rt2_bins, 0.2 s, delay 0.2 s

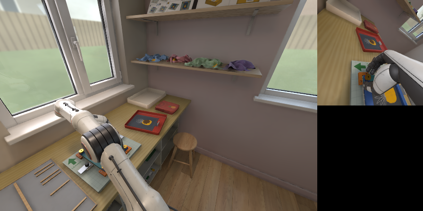R 744 -55 866, -1 0 -100, -25 -97 0, 37, tips 21 38 176, 34 95 178, 9 96 178, -14 57 89, -31 56 80. Base. Camera 9 95 1452, 64 -59 -49, -68 -73 0

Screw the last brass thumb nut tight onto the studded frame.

0 128 128 129 128 128 151 186 128 128 128 128 128 128 128 128 128 128 128 129 128 128 129 128 128 128
